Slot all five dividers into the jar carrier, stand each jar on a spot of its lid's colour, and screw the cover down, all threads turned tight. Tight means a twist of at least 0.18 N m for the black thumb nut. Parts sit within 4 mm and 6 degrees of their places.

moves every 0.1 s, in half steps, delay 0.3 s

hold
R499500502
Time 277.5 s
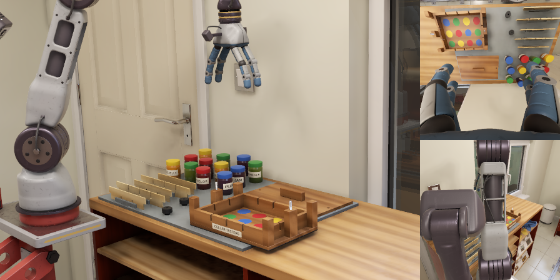C513 R511562696500600500434500575126t518426647i518574647m482574647r482426647e416498696

hold
R497500503 B500498500
R496500505
R496500505 B500497499
R496500507 B500496499
R494500506 B500495499
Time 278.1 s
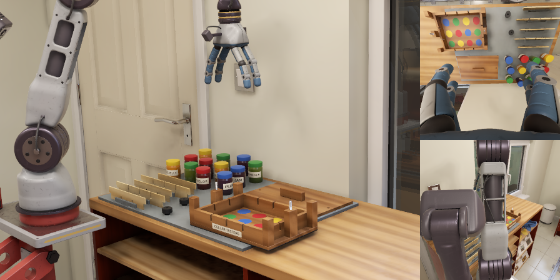C513 R511562697500600500434500575126t518426647i518574647m482574647r482426647e416498696

R493500510 B500495499
R490500511 B500494499
R489500513 B500493499
R489500513500498500500 B500493499
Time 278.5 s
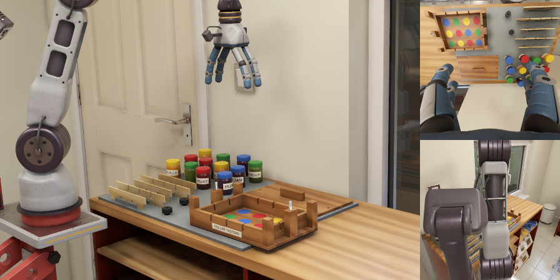C513 R511562696500600500434500575126t518426647i518574647m482574647r482426647e416498694

R489500515 B500493499
R488500517 B500492499
R486500517 B500490499
R486500518 B500490498
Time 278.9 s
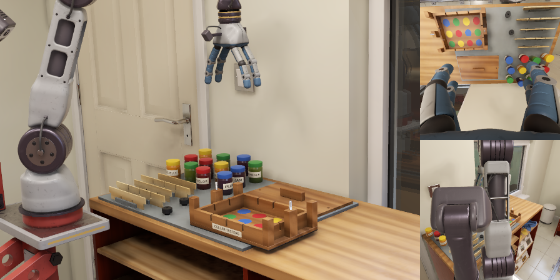C513 R511562696500600500434500575126t518426647i518574647m482574647r482426647e416497693

R485500520 B500490498
R484500522 B500489498
R482500522500498500500 B500488498
R482500522 B500488498
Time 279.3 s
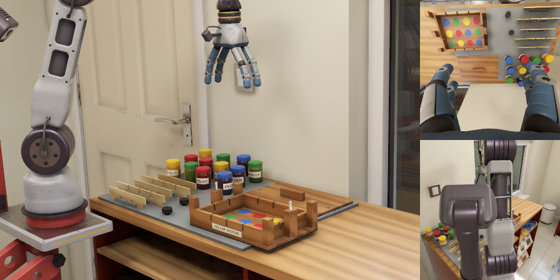C513 R511562697500600500434500575126t518426647i518574647m482574647r482426647e416496690

R480500523 B500487498
R479500525 B500487498
R481500525 B501486498
R479500527 B501486498
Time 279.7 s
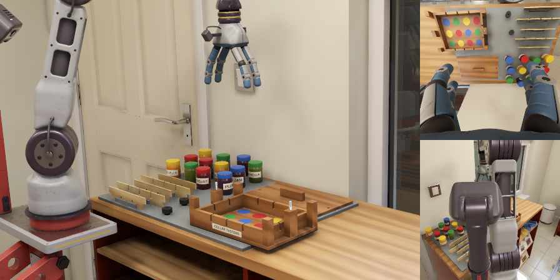C513 R511562697500600500433500575126t518426647i518574647m482574647r482426647e416495687

R479500527502498501500 B500485497
R476498528 B500485497
R478500529 B500485498
R476500530499498502500 B500484498
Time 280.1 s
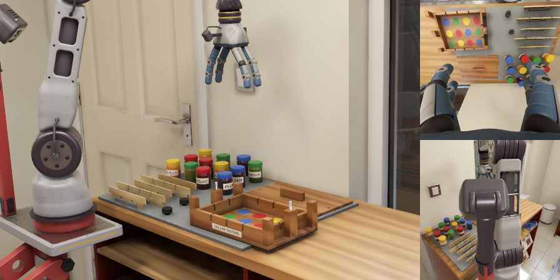C513 R511562697500600500434500575126t518426647i518574647m482574647r482426647e417495683

R476500530 B501484497
R476502530 B501484497
R474500529 B500484497
R475500532500498500500 B500483497
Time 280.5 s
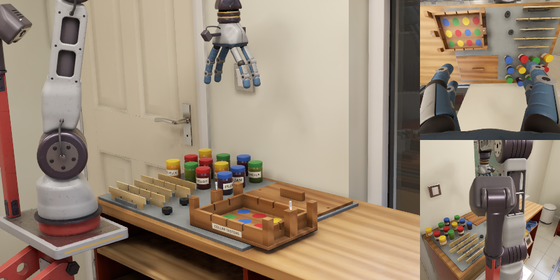C513 R511562697500600500434500575126t518426647i518574647m482574647r482426647e418494678

R475500532 B501482497
R473500531 B501482498
R473500531 B500483498
R472500533502498501500 B500483497
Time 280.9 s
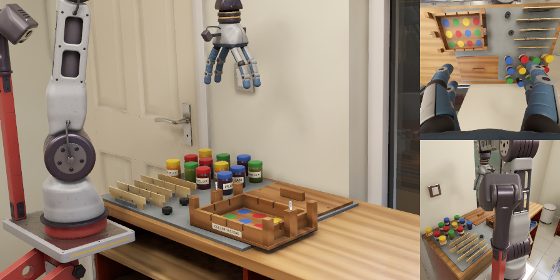C513 R511562697500600500434500575126t518426647i518574647m482574647r482426647e419493672

R472500533 B501482497
R473500531 B501482497
R473498531 B501482497
R472500533500498500500 B501482497
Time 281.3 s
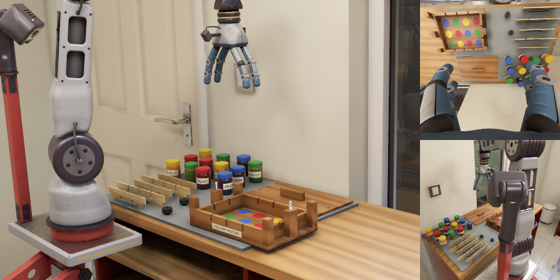C513 R510562697500600500434500575126t518426647i518574647m482574647r482426647e421493666

R474502534 B501482497
R473500531 B501482497
R473500531 B501483497
R473498531500498500500 B501483497
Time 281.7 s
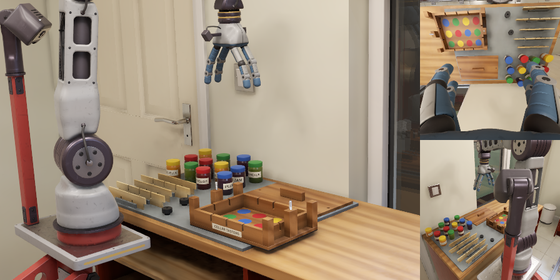C513 R511562697500600500434500575126t518426647i518574647m482574647r482426647e424493659

R472500533 B501483497
R473500531 B501482497
R473500531502498501500 B501483497
R474500529 B501483498
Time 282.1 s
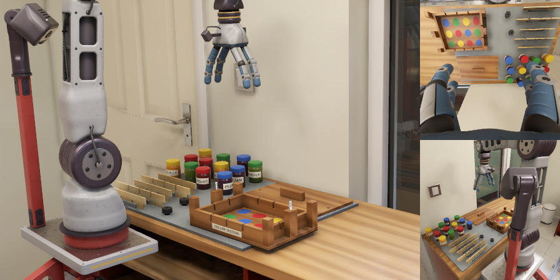C513 R511562697500600500434500575126t518426647i518574647m482574647r482426647e427493653

R474500529 B501484498
R476500528 B501484497
R476500528 B501484497
R476500528500498500500 B501484497
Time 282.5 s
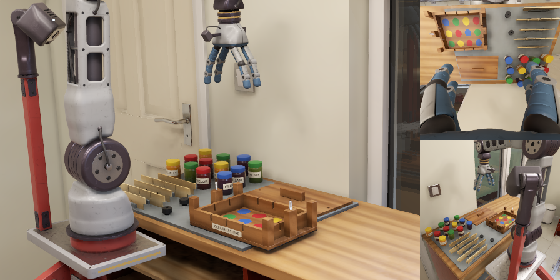C513 R510562697500600500433500575126t518426647i518574647m482574647r482426647e431493646

R476500528 B501485498
R477500526 B501485498
R477500524 B501486498
R477500524 B502486497
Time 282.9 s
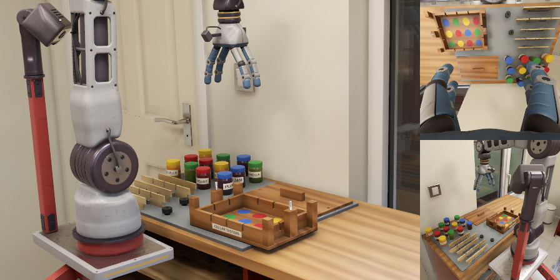C513 R511562697500600500434500575126t518426647i518574647m482574647r482426647e435493640

R477500524502498501500 B502487498
R480500523 B501487498
R481500521 B500487498
R482502522 B501488498
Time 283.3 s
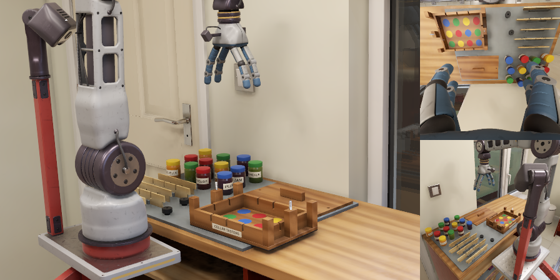C513 R511562697500600500434500575126t518426647i518574647m482574647r482426647e439493635

R481500519 B502489498
R483500520 B501490498
R484498516500498500500 B500490498
R486500518 B501490499
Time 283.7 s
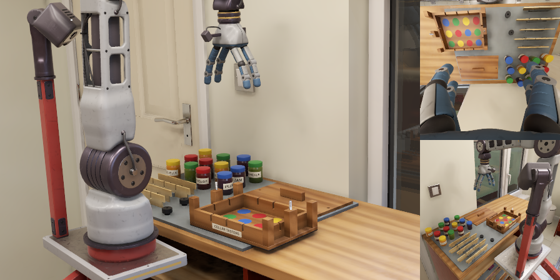C513 R511562697500600500434500575126t518426647i518574647m482574647r482426647e443493631

R487500515 B501491499
R487500515 B501492499
R487498513 B501493498
R489502513 B500493499
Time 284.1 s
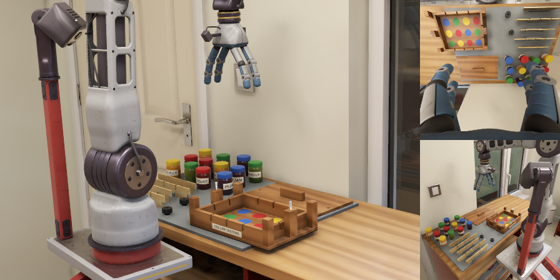C513 R511562697500600500433500574126t518426647i518574647m482574647r482426647e446493628

R489500509 B500494499
R493500510 B501494499
R493500508 B501495499
R494500506 B500496499
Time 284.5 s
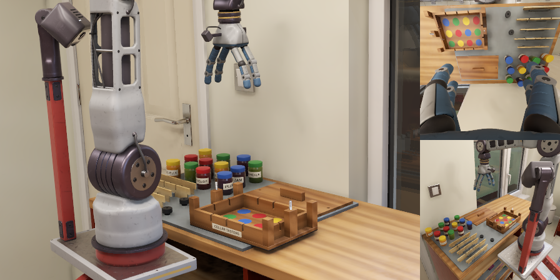C513 R511562697500600500434500575126t518426647i518574647m482574647r482426647e448493625

R494500506 B500497500
R496500505 B501497500
R497500503
hold
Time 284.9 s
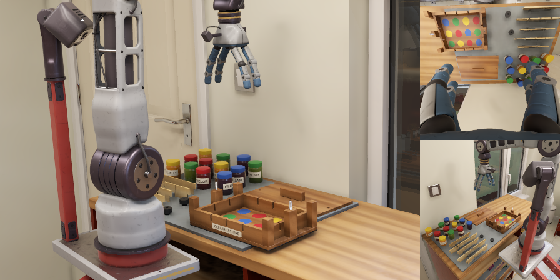C513 R511562697500600500434500575126t518426647i518574647m482574647r482426647e450493624

R499500502500498500500
hold
R500500500
hold
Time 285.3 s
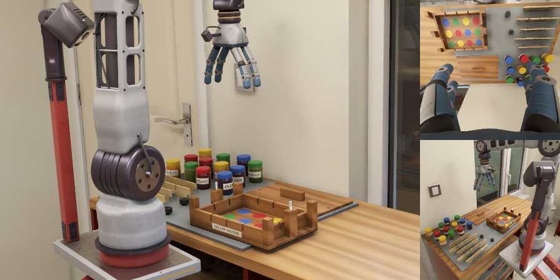C513 R511562697500600500434500575126t518426647i518574647m482574647r482426647e451493623

hold
R497500501
R491504503500506500500t500504500i500496500m500496500r500504500
R479510508500514500500t500507500i500493500m500493500r500507500
R462518513500526500500t500510500i500490500m500490500r500510500
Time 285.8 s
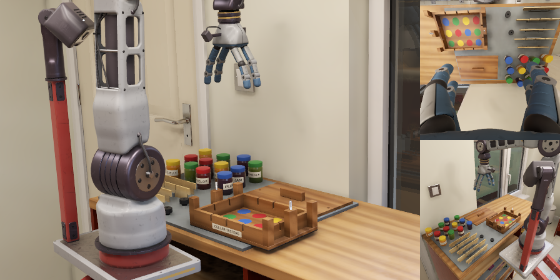C513 R511562697500600500433500574126t518426647i518574647m482574647r482426647e451493623

R448524517500534500500t500510500i500490500m500490500r500510500
R441526519500538500500t500508500i500490500m500490500r500510500
R441528519500538500500t500506500i500490500m500490500r500510500
R441528519502538501500t500505500i500489500m500489500r500511500
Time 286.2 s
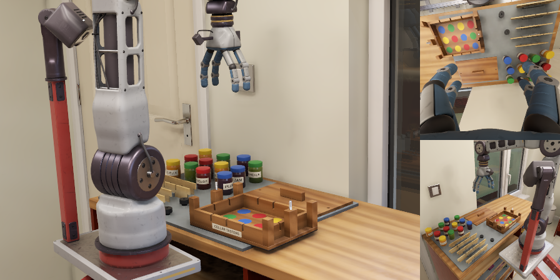C513 R505565699500600500444500583113t518435647i518564647m482564647r482436647e450493622

R441526519502538501500t500506500i500489500m500489500r500511500
R441526519501540503500t500507500i500489500m500489500r500511500
R441526521499540502500t500508500i500489500m500489500r500511500
R441526519499538502500t500508500i500489500m500489500r500511500
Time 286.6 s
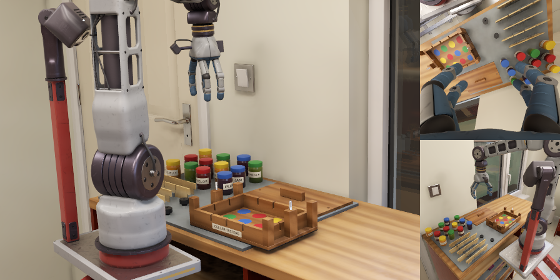C513 R494570703501600500466500594094t518443647i518553647m482553647r482447647e448493620

R441526519502538501500t500508500i500489500m500489500r500511500
R441528519502538501500t500508500i500489500m500489500r500511500
R441526521502538501500t500508500i500488500m500488500r500512500
R443526520499538502500t500509500i500488500m500488500r500512500
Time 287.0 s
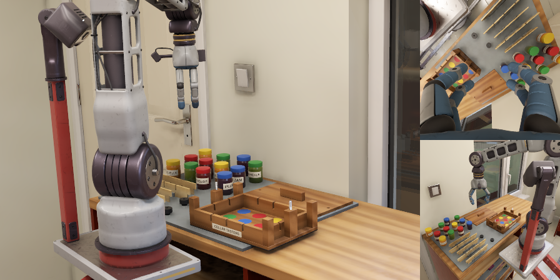C513 R479576707500600500498500600069t518454647i518538647m482538647r482462647e448493620

R443526520499540502500t500510500i500494500m500494500r500506500
R441528519501540503500t500511500i500495500m500495500r500505500
R441526519502538501500t500511500
R441526519500538500500t500504499i500493498m500493498r500507498
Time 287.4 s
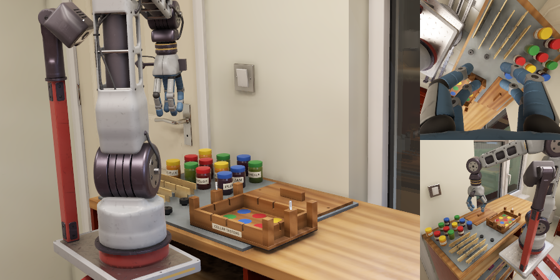C513 R467582712500600500527500596044t518465647i518525647m482525647r482475647e449493622

R441526521499538502500t500511497i500482494m500482494r500518494
R446526518501536503500t500503500i500501500m500501500r500499500
R451522516502534501500
R458518514502528501500
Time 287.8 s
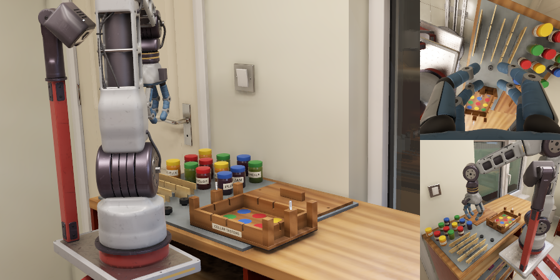C513 R456587715501600500550500587030t518475647i518521647m482521647r482479647e449493626

R467514512499522502500i500504501m500504501r500496501
R479510508499514502500
R488506505500508500500
R496502501
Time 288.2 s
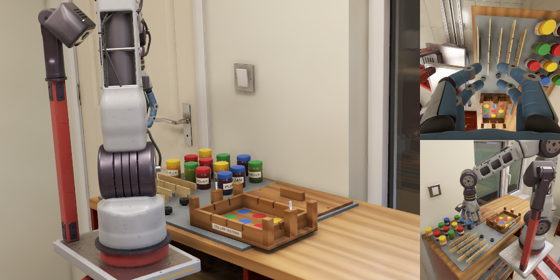C513 R445592719501600500570500572026t518479647i518520646m482520646r482480646e448493631

hold
R500500500
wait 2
R500504500
R502512501e504512499
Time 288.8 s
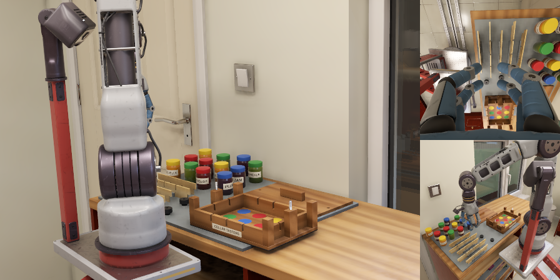C513 R442593720500600500575500566027t518478647i518521647m482521647r482479647e448493633

R502524501e508526501
R502536501e511538499
R500546500e511542504
R501556503e510544507
R500554500e511542506
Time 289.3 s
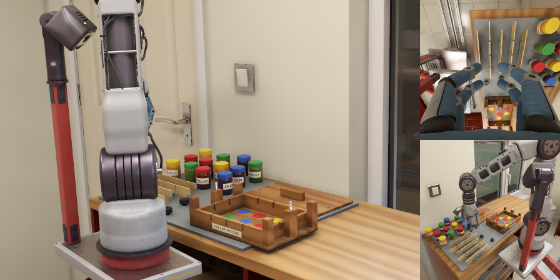C513 R442596720500600500575500566027t518478647i518521647m482521647r482479647e449496634

R500546500e510542501
R500540500e509542499
R500542500e509542499
R498542499e509542499
